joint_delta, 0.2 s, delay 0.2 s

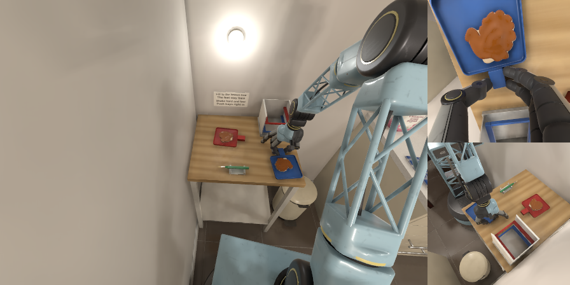R joints 4 37 6 111 -4 28 -86, 686 11 30, 6 4 -100, 0 100 4, 25, tips 0 -24 174, 30 16 176, 0 25 178, -30 95 176. Torso joints 514. Camera 11 213 812, 63 15 -77, 22 -97 0

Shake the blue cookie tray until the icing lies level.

R501503505496495504504485t500524490i500488495m500476491r500500500
